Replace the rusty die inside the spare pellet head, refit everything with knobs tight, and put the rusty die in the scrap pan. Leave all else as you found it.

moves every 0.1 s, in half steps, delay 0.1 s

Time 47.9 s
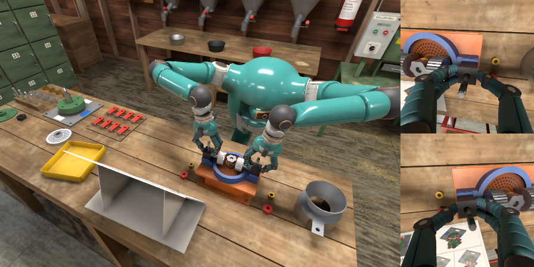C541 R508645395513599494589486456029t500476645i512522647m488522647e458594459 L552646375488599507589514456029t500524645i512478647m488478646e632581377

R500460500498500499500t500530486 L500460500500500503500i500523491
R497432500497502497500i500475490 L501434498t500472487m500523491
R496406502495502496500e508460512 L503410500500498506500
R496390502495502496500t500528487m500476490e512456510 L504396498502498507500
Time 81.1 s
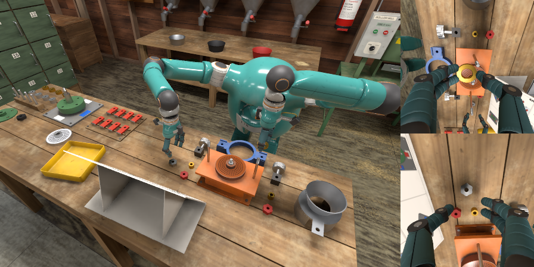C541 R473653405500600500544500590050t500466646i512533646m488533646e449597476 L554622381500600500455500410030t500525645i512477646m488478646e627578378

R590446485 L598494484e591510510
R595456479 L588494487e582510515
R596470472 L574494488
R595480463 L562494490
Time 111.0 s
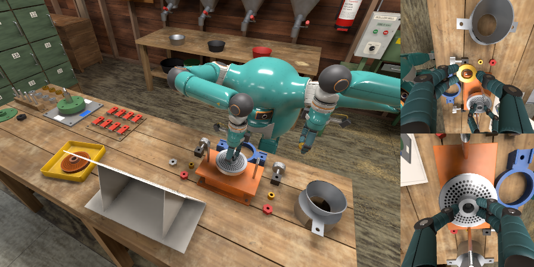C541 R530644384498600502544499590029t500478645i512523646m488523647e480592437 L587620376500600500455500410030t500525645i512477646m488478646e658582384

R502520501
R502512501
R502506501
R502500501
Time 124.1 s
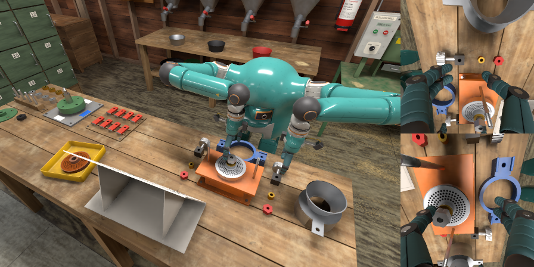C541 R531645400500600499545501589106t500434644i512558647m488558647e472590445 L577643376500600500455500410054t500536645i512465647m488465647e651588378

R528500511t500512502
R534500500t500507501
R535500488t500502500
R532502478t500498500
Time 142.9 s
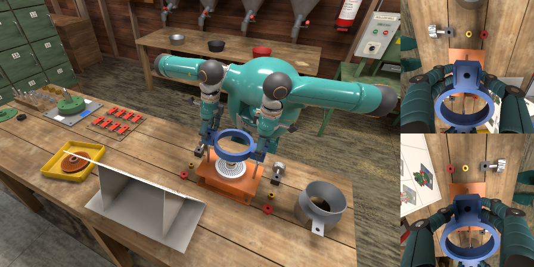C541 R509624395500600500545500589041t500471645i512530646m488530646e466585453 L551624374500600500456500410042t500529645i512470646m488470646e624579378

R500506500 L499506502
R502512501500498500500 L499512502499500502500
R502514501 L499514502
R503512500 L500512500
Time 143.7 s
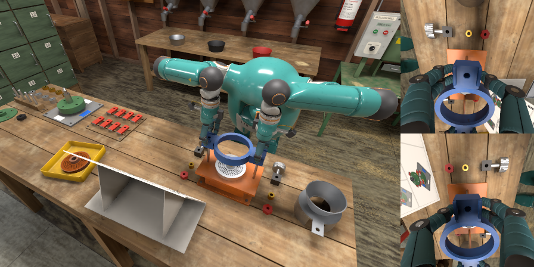C541 R509629395500600500544500590041t500471645i512530646m488530646e465588453 L551629374500600500456500410042t500529645i512470646m488470646e625582377

hold
hold
R500512500 L497512500
R500528500 L497528500
R501542498 L498542499
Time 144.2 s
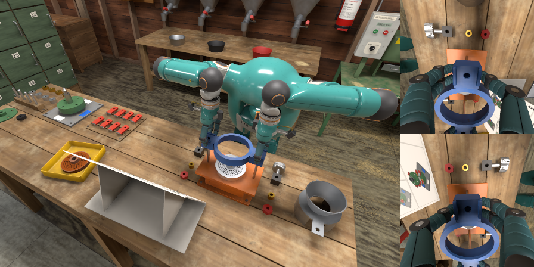C541 R509630395500600500544500590041t500471645i512530646m488530646e465588453 L551630375500600500456500410042t500529645i512470646m488470646e625582377

R501548498e492518501 L500548500500500500500
R501552498e490520502 L500554500
R500554500e492520501 L498554499
R500552500 L498550499
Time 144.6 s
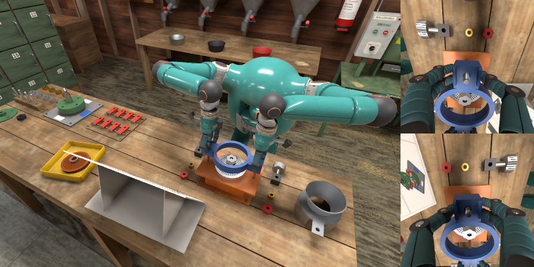C541 R509639395500600500544500590041t500471645i512530646m488530646e463593453 L551639374500600500456500410042t500529645i512470646m488470646e625587375

R501544498 L500542500
R503538500 L500538500
R501528498 L498530499
R500520500 L499520502
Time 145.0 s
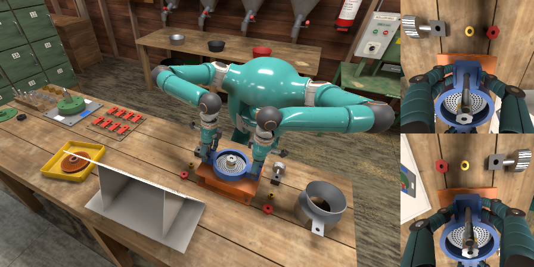C541 R509651395500600500544500590041t500471645i512530646m488530646e462597452 L551651374500600500456500410042t500529645i512470646m488470646e625591373

R500514500 L500514500
R500508500 L498506499
hold
hold
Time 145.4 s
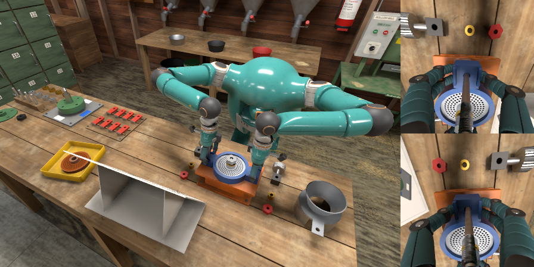C541 R509654395500600500544500590041t500471645i512530646m488530646e461599452 L551655374500600500456500410042t500529645i512470646m488470646e625593373

R500502500t500515496i500487497m500487497 L500502500t500485496i500513497m500513497
R500502500500500500500t500501500i500499500m500499500 Lt500501500i500501500m500501500
Rt500499500i500501500m500501500 L500500500500502500500t500501500i500499500m500499500
R500500500500502500500t500498500i500503500m500503500 L498500499t500502500i500497500m500497500
Rt500497500i500504500m500504500 Lt500503500i500496500m500496500
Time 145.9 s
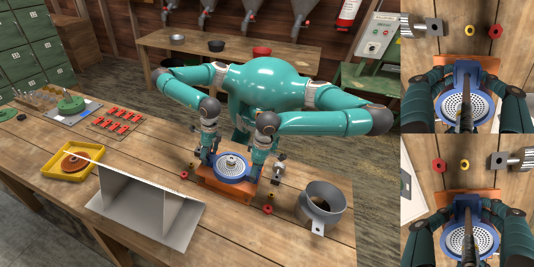C541 R509654395500600500544500590045t500469645i512531647m488531647e461599452 L551655375500600500455500411045t500531645i512469647m488469647e625593373

R499498502t500494500i500506500m500506500 L501498498t500506500i500494500m500494500
R486492507t500493500i500504500m500504500 L515492495
R471484515t500495500 L532484488i500497500m500497500
R456478526e475486542 L548476481e546488505
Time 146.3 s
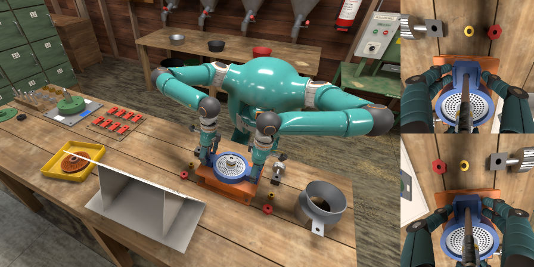C541 R507654396500600500545500589055t500464645i512536647m488536647e460599453 L552654374500600500455500411055t500536645i512464647m488464647e627593373

R447476536501498498500e470484550 L561474481501498498500t500501500e557484510
R460482558514498493500 L570484505514498493500
R480496575525500490500 L572498530525500487500
R497514574530500486500 L561516542529500485500
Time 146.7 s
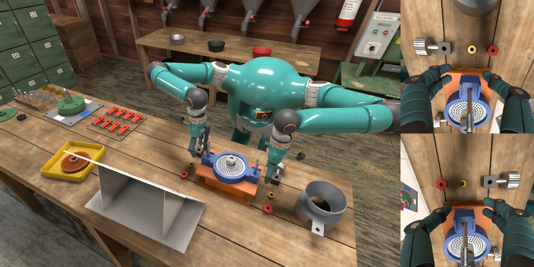C541 R498649405502600504544495590058t500462645i512537646m488537647e454597463 L565649372502600504456505410057t500537645i512463647m488463647e638590374

R506530563532500485500 L547530543530500486500
R508540546519500490500 L531540535519500490500
R505542528 L519542521507500495500
R502538513e495510506 L509538511
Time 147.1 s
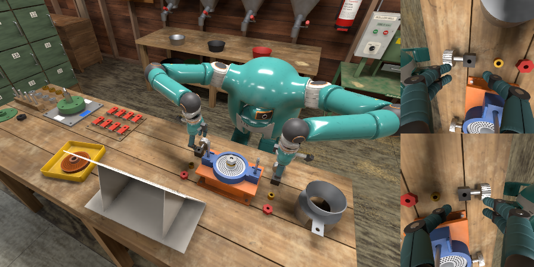C541 R499655419511597523543474587058t500462645i512537646m488537647e451601468 L576655381511597523457525413057t500537645i512463647m488463647e644594374

R502530504e498508499 L503530503
R502516501e501502498 L500518500
hold
hold
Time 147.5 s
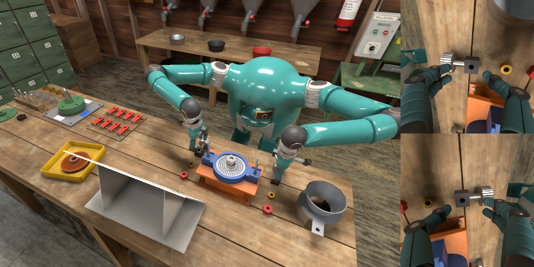C541 R499661421511597523543474587058t500462645i512537646m488537647e450602469 L577662382512597523457526413057t500537645i512463647m488463647e644597373

R498498499500500500500
hold
R500502500t500504500i500496500m500496500 Lt500496500i500504500m500504500
R500510500t500505500i500495500m500495500 L500508500t500495500i500505500m500505500
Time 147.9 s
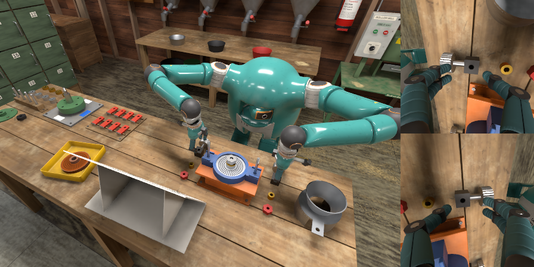C541 R499661421512597523543474587058t500462645i512537646m488537646e450602469 L577662382512597523457526413057t500537645i512463647m488463647e644597373

R498518499i500495500m500495500 L501518498i500505500m500505500
R497524497500502500500t500505500i500495500m500495500 L501526498500498500500t500496500i500505500m500505500
R497528497i500497500m500497500 L500528500t500496500i500503500
R498528499t500513497i500490498m500490498 L500526500t500487497i500510498m500510498
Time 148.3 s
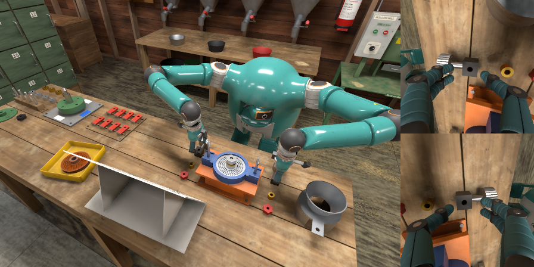C541 R499665420512597523543474586048t500467645i512532647m488532647e450604468 L578665382511597523458526413048t500533645i512468647m488468647e645598373

R500524500t500503500i500497500m500497500 L500524500t500496499i500504499m500504499
R500520500t500499500i500501500m500501500 L500520500t500502501i500500501m500499500
R500516500t500495502 L500516500i500497501m500496501
R500508500 L500508500i500497501m500497501e497498500
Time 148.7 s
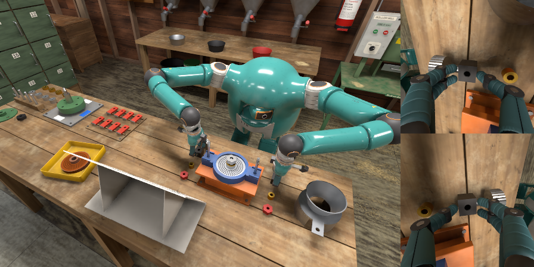C541 R498670420512597523544474586037t500473645i512527646m488527646e450607468 L577670382511597523458526413036t500527644i512473646m488473646e644601372

Le499492502
hold
hold
Rt500505499i500496500m500496500 Lt500495500i500504500m500504500
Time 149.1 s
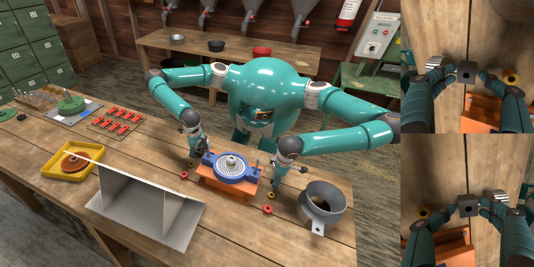C541 R498671420512597523544474586043t500470646i512530646m488530646e450608468 L577671382511597523458526413043t500530646i512471647m488471647e644600372

Li500505500m500505500
Rt500505500 Lt500495500i500505500m500505500
Rt500504500i500496500m500496500 Lt500495500i500505500m500505500
Rt500504500i500496500m500496500 Lt500495500i500505500m500505500
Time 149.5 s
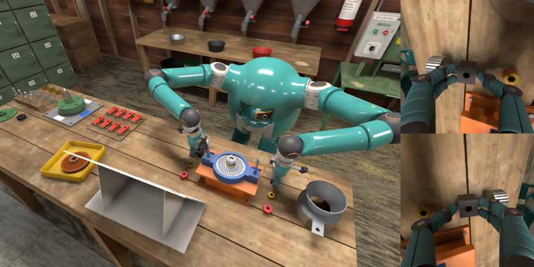C541 R499671420512597523544474586035t500474645i512527646m488527646e450608468 L578671382511597523458526413034t500526646i512474647m488474647e644600372

Rt500505500i500501500m500501500 Lt500499500i500506500m500501500
Rt500501500i500499500m500499500 Lt500494498i500505499m500505499
Rt500511497i500491498m500491498 Lt500482493i500513495m500513495
Rt500521491i500481494m500481494 Lt500472488i500521492m500522492
Rt500528486i500476491m500476491 Lt500471486i500523491m500523491
R500498500i500477492m500477492 L500498500t500476490i500519493m500519493
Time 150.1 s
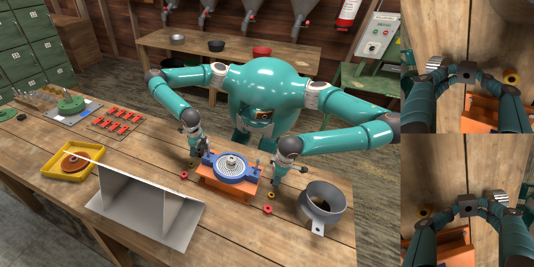C541 R499671420512597523544474586030t500478645i512525646m488525646e450608468 L578671382511597523458526413029t500523645i512477647m488477646e644600372

R498482499501500498500t500528487i500476492m500476492 L500482500503500500500t500480492i500517495m500517495
R498462499503500497500t500527487 L498462499i500517494
R500438497503500497500i500475491m500475491e504470501 L497438497504500498500t500477491i500520493m500520493
R498416496505500497500e508464497 L497416495505500497500t500475489i500523491m500523491e496478505
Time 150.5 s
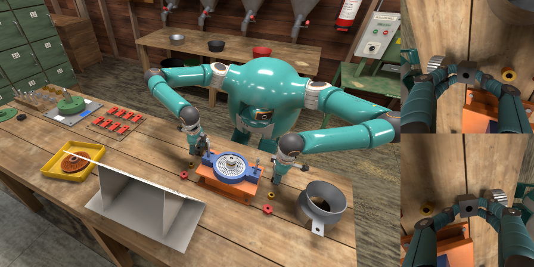C541 R498668420513596524544473586028t500479644i512525647m488525647e450606468 L577668382511596524458527413029t500522645i512476647m488476647e644599373

R496402489e511462494 L492402491t500472487i500525490m500525490e492472506
R493402483501500498500e513464491 L492402485501500498500e489464509
R491396477496500502500e516458490 L486394477496500502500e485456511
R491400474496500505500e520460486 L484400476495500503500e484462510
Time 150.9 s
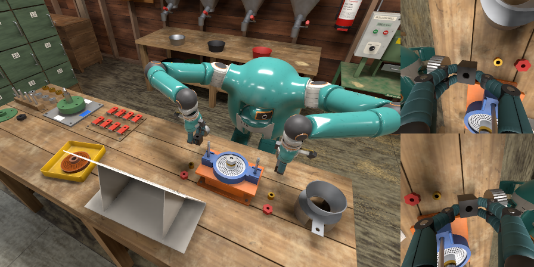C541 R497646417514596524543472586028t500479644i512525647m488524647e452598468 L576646379512596525458528413028t500522645i512477647m488477647e643592374

R492398469493500505500e524454484 L481398473492500503500e480460511
R492404469493502505500e529446488 L481404473493496502500e472464510
R498420469493514505500e529450488 L476420479493484502500e472468510
R506438471496530505500e525464487 L474442488494470500500e477474509
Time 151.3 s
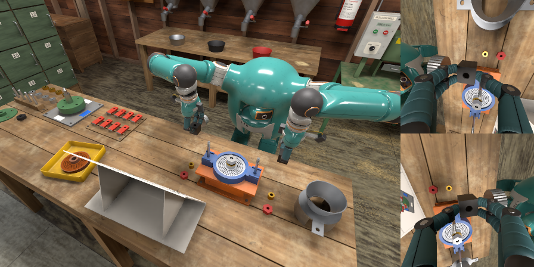C541 R495627411510598519545478587028t500479644i512525647m488524647e457588465 L572627374509598520459522412028t500522645i512477647m488477647e639584377

R511462475499544502500e516478490 L476462495497456500500e483480507
R511478481500554500500e508486497 L479478497500448500500e493486508
R513486485500558500500e504490501 L479488500502442501500e498490506
R516488487500558500500e505488504 L480488504502442501500e500490506
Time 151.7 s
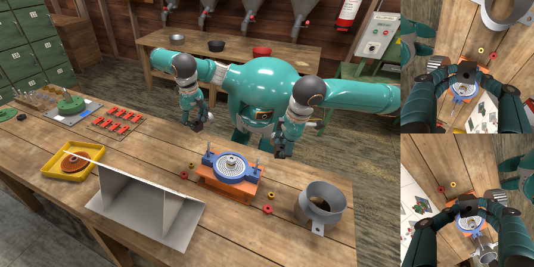C541 R497619405513598513570482569028t500479644i512525647m488524647e460582463 L566619372502598518488518402028t500522645i512477647m488477647e635579378

R516492487501556498500e505490504 L480490504503442500500e500490506
R517492486501558498500e503490503 L478492504503442500500e500490506
R517494486501558498500t500526488i500475490m500475490e503490503 L478496504502444501500e500490506
R519496487501558498500e503488505 L478496507500442500500e502488507
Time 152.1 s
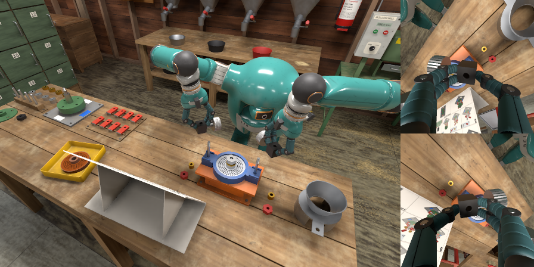C541 R501617401518598505595482527028t500479644i512525647m488524647e461580464 L561618372493598517536519409028t500522645i512477647m488477647e635577380

R519496487500558500500e503488505 L479494506502442501500e499488507
R519494487498558499500 L478494507502442501500e501486508
R519496487498558499500 L481496507502442501500e499488507
R516498490500556497500 L482498506502444501500e499488507
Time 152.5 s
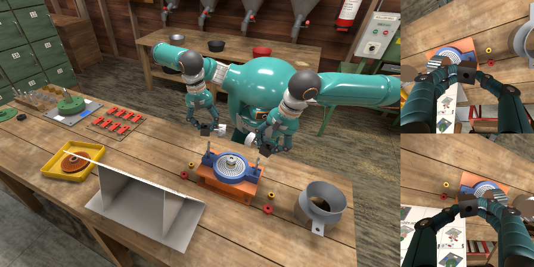C541 R505617398518598498598482489028t500479644i512525647m488524647e462577465 L556618373487598513568518429028t500522645i512477647m488477647e635574381

R513506491500542497500 L485506505503458503500e499492504
R509518492498528499500 L488518505502474501500
R507522495 L493522502502486501500
R503518500 L497518500500496503500
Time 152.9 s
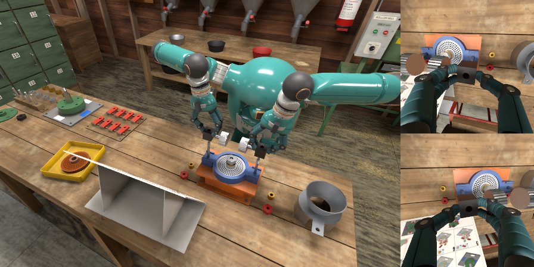C541 R508620396517598492589481458028t500479644i512525647m488524647e463576465 L552620374484598509587518455028t500522645i512477647m488477647e634573382

R500508503500500497500 L502508501
R500498503
Lt500473488
hold
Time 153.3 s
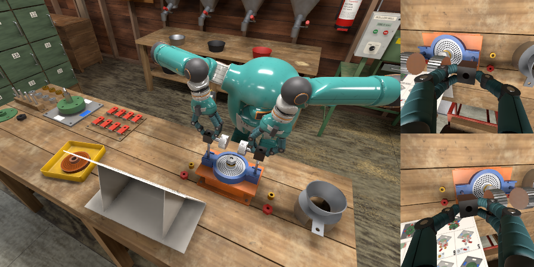C541 R508623396517598492588481457028t500479644i512525647m488524647e462577465 L552624374483598508588519456028t500522645i512477647m488477647e635574381

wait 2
R499500502497500495500 L500498503499500504500
R499504502494498492500 L500502503498500506500
R499506502495498493500t500525489 L500506503
R500506503 L502506501
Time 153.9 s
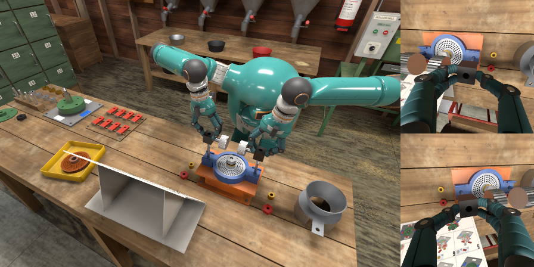C541 R508624396519598491588479457028t500479644i512525647m488524647e461578466 L552624374482598508588519456028t500522645i512477647m488477647e636574381

R502506501 L503504500
R502504501 L503504500
R499506502 L502506501
R499506502 L500506500
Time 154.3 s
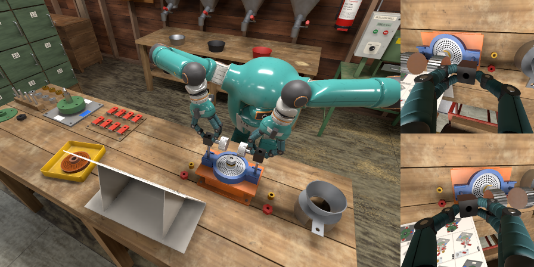C541 R508626396520597490588477458028t500479644i512524647m488524647e460580466 L552626374481598507588520456028t500522645i512477647m488477647e636575381

L500502500
R502496501
hold
hold
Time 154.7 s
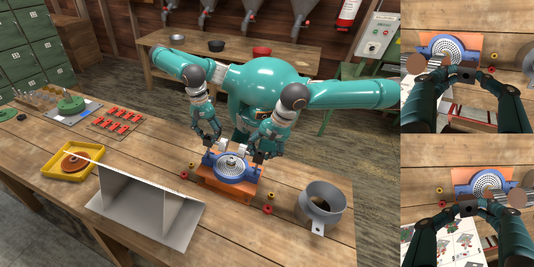C541 R508628396520597490588477458028t500479644i512524647m488524647e460580466 L552628374482598507588520456028t500522645i512477647m488477647e636575381

R500508500 L502508501
R502524501 L502522501
R500536503 L500536500
R499538502 L500540500
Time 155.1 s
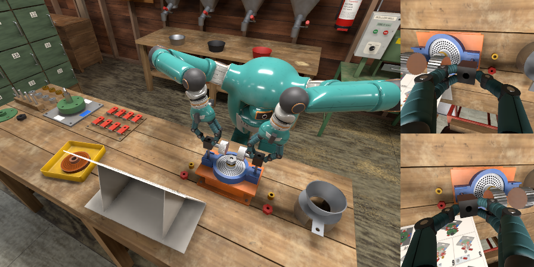C541 R508632396520597490588477458028t500479644i512524647m488524647e459581466 L552632374482598507588520456028t500522645i512477647m488477647e637576380

R500538500 L502538501
R500536500 L502536501t500474489i500525489m500525489
R500530503 L502530501
R500522503 L499524502
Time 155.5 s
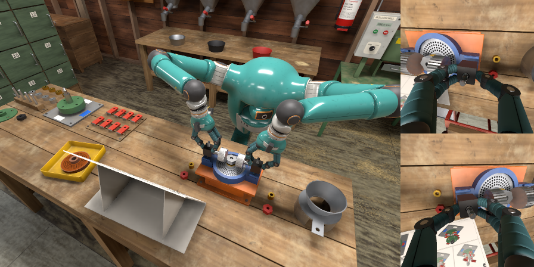C541 R508640396520597490588477458028t500479644i512524647m488524647e458585465 L552641374482598507588520456028t500522645i512477647m488477647e637580378

R500516503t500525490i500474489m500474489 L500516500
R500510500 L502510501
R500504500 L502502501
hold
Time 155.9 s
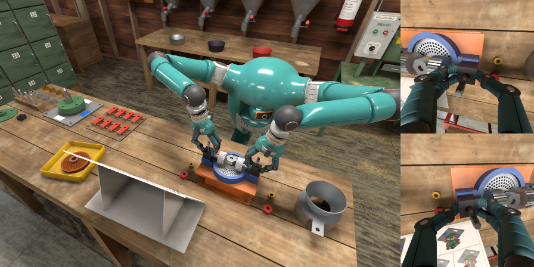C541 R508645396520597490588477458028t500479645i512524647m488524647e457587465 L552646374481598507588520456028t500522645i512477647m488477647e637582377

hold
R502502501500500500500t500513496i500487496m500487496 L500502500500500500500t500486496i500513496m500513496
Rt500499500i500499500m500499500 Lt500501500i500501500m500501500
Rt500498500i500501500m500501500 Lt500502500i500499500m500499500
R499502502500502497500t500497500i500502500m500503500 L500500500t500503500i500498500m500497500
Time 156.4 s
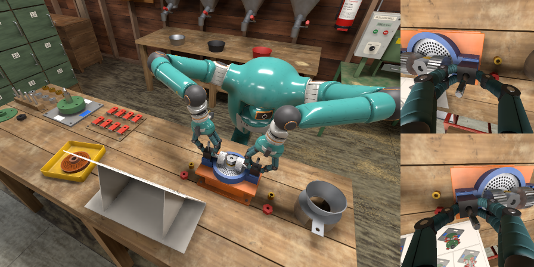C541 R508645396519598490588478458030t500478645i512525647m488525647e457587465 L552646375482598507588519456029t500523645i512476647m488476647e636582377

Rt500498500i500503500m500503500 L502500501502502501500t500503500i500497500m500497500
R500496500t500498500 L502496501
R500478500 L500478500e502486507
R500456500t500498500i500500499m500500499 L500456500
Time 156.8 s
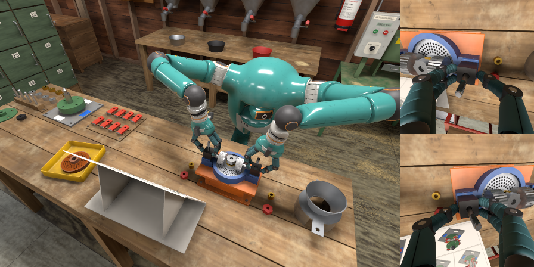C541 R508645396521597490587477457036t500475645i512528647m488528647e457588465 L552645375481598507587520456036t500527645i512473647m488473647e637582377

R500434500t500498500i500499499m500499499e512470505 L500434500t500501500m500500499
R497420500500496500500 L501420498i500500499
R486422507500482503500 L514424493497514497500
R473440513498468506500t500499500 L529442485494532498500
